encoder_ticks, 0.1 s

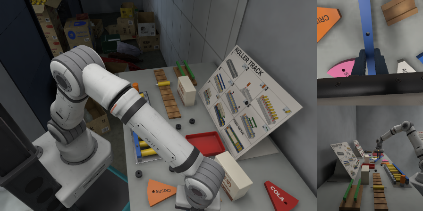R joints 89 27 93 0 60 65, 67 -557 53, 1 0 -100, 42 -91 0, 15. Torso joints 360. Base. Camera -152 -588 683, 60 41 -69, 56 -83 -1
3065,2358,3102,2053,2733,2792,15,360,0,0,2048

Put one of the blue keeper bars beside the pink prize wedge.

3064,2377,3123,2048,2691,2802,0,360,0,0,2048
